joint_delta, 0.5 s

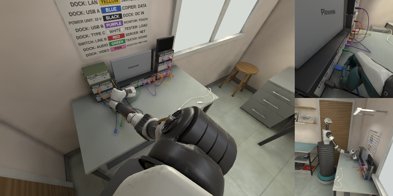R joints 26 16 53 -36 -69 132, 520 -527 822, 47 -27 -84, -43 -90 5, 0, tips 18 39 104, 19 51 106, 6 45 63, -10 43 56, -22 42 51. Torso joints 396. Base. Head -56 48. Camera 40 -69 1496, 36 -55 -75, -83 -56 1

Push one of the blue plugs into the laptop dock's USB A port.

R535501448494524501501t502518489i504482488m500500500r500500500l501499501 B500500500
